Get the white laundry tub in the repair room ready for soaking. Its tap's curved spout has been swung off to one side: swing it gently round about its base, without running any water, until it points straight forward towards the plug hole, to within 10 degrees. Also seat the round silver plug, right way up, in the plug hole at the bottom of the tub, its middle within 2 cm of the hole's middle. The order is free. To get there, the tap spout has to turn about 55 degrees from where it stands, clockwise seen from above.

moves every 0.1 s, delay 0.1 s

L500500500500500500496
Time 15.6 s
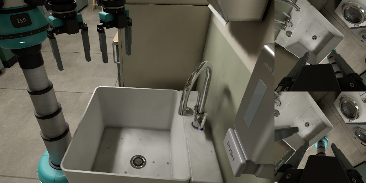C536 R451574389499600500423500436080e387512367 L483573400499600499423499436080e487524467

R497500498 L503500501500498499500
R491500496 L509499502499494496493
R481500490 L515499504499490494500
R470501485 L519498505498486492494
R463501482 L522497505498485490500
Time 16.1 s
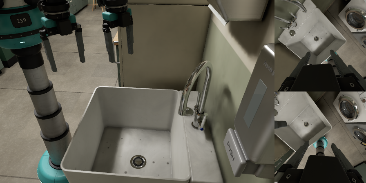C536 R445574386500600500423500436080e383512365 L488572401506600498431503428066e487523468

R461501481 L522497505498485490493
R468500484 L523498506498484491500
R479500490 L524499507498484491494
R489500495 L524498508499484490500
L524498509499485490495
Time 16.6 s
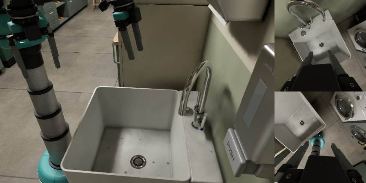C536 R429574378500600500423500436080e366512357 L500571404524597499456510411051e487523471

L525499509498485490500
L526499511498484490500
L527500513498484490500e500497505
L528500514498485490500
L529500515498485490500
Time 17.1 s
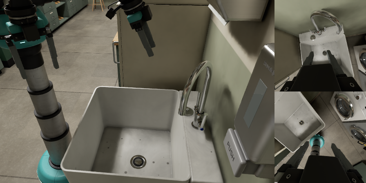C536 R428574378499600500423500436080e365512357 L514571410541591506486513402046e487522473

R500500500 L530501517498484491500
L531503519498484490500
L531503519499485490500
L532503520499485490500
L532502520498485490500
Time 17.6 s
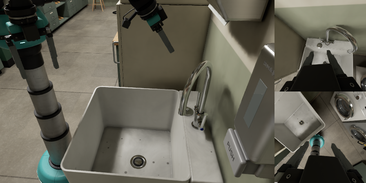C536 R428574378499600500423500436080e365513357 L531572420553583517517509402046e488524476

L531503520498484490500
L531503520498484491500e500501497
L526502517499487492500
L519500513499491493500
L510501507499495496500
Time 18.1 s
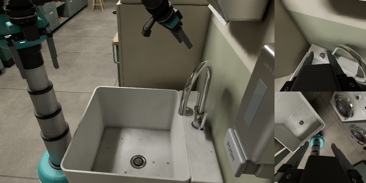C536 R428574378499600500423500436080e365512356 L546573430559575530544502410046e488526475

L504500503
hold
hold
L500500500
R500501500 L500501500
R500504500e500501501 L500505500e500504499
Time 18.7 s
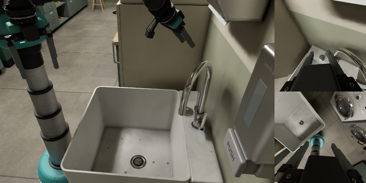C536 R428574378499600500423500436080e365512356 L548573432560574531547500412046e488527475

R500509500e500506501 L500509500e500509499
R500513500e500513500 L500513500e500514499
R500517500e500517500 L500517500e500517500
R500521500e500520500 L500521500e500520500
R500524500e500523500 L500524500e500522499
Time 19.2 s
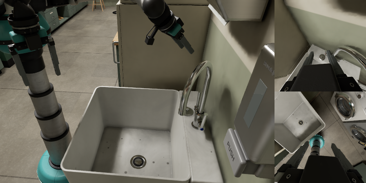C536 R428581378499600500423500436080e365517357 L548580432560574532547500412046e488532475

R500526500e500524499 L500526500e500524499
R500524500e500522500 L500524500e500523499
R500522500e500521500 L500522500e500521500
R500521500e500521500 L500521500e500521500
R500521500e500522500 L500521500e500521500
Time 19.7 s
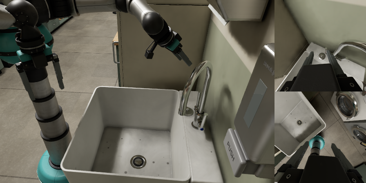C536 R428594378499600500423500436080e365529357 L548593432560574532547500412046e488544475

R500521500e500522500 L500521500e500522500
R500522500e500522500 L500522500e500522499
R500523500e500523500 L500523500e500523499
R500522500e500523500 L500522499e500523499
R500522500e500522500 L500522500e500523500
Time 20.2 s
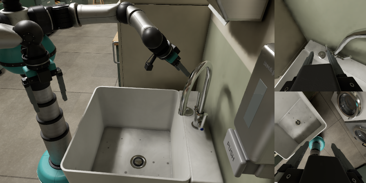C536 R428606378499600500423500436080e365542356 L548605432560574532547500412046e488556475

R500521500e500521500 L500521500e500522500
R500521500e500521500 L500521500e500521500
R500520500e500521500 L500520500e500520500
R500521500e500521500 L500521500e500521500
R500521500e500521500 L500521500e500521500
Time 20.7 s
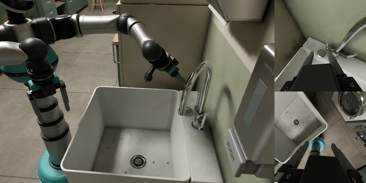C536 R428618378499600500423500436080e365553356 L548617431560574531547500412046e488568475

R500521500e500521500 L500521500e500521500
R500521500e500521500 L500520500e500520500
R500520500e500521500 L500520500e500520500
R500520500e500520500 L500520500e500521500
R500520500e500520500 L500521500e500521500
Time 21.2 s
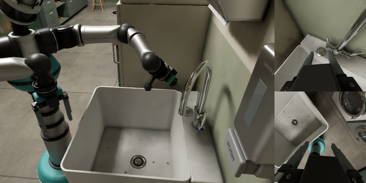C536 R428629378499600500423500436080e365565356 L548628432560574531547500412046e488579475

R500521500e500520500 L500521500e500520500
R500520500e500520500 L500519500e500519500
R500519500e500520500 L500519500e500520500
R500517500e500519500 L500518500e500519500
R500514500e499516501 L500515500e500517500
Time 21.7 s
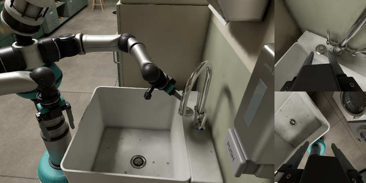C536 R428640378499600500423500436080e365576356 L548639431560574531547500412046e488590475

R500510500e499512501 L500509500e500512500
R500505500 L500505500e500508500
Le500502500
hold
hold
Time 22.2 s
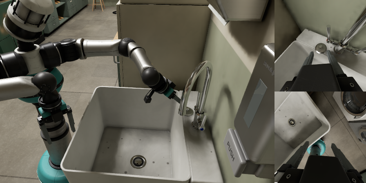C536 R428643378499600500423500436080e365581357 L548642432560574531547500412046e488596475

hold
hold
L503505502
L507510504500500500497
L513517507
L518523509
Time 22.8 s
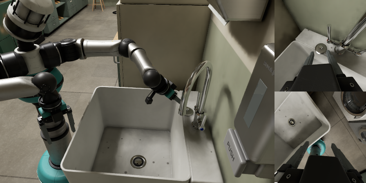C536 R428643378499600500423500436080e365581357 L550645433560574531547500412043e488597475

L520526509
L519524509500500500495
L516521508
L514518507
L511513505
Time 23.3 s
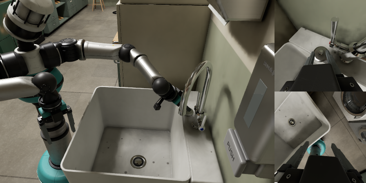C536 R428643378499600500423500436080e365581357 L560658437559574532547500412038e488603474

L508509504
hold
L501501500500501500497
L500500500
L500500501500500500463
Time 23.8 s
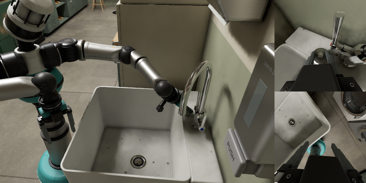C536 R428643378499600500423500436080e365581357 L563661439560574531546500411035e488605473

hold
L500500500
hold
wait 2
L497495498
L493488496
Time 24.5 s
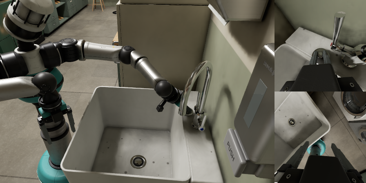C536 R428643378499600500423500436080e365581357 L563661439560574531547500412019e488605473

L486479494
Re500500500 L478475493500499500500e501485507
L466481493500498500500e501488508
L454492495e501493510
L449503495500498500500
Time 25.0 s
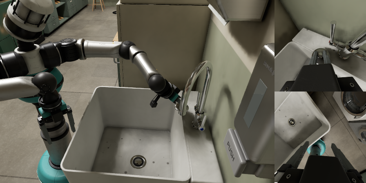C536 R428643378499600500423500436080e365581357 L553652436560574532547500412019e488600477

L449514495500497500500
L454527494500497500500
L460538492500497501500
L465544491
L467545492500498501500e497519481
